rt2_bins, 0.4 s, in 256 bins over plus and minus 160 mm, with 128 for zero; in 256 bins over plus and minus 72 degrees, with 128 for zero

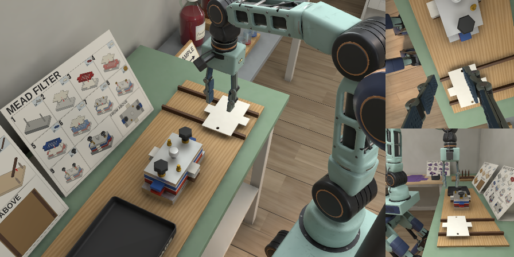R 428 -77 1012, 0 0 -100, 99 12 0, 52. Base. Camera -52 665 1824, 42 -54 -73, -79 -62 1

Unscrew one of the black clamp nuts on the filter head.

0 156 179 127 129 129 42 158 128 128 128
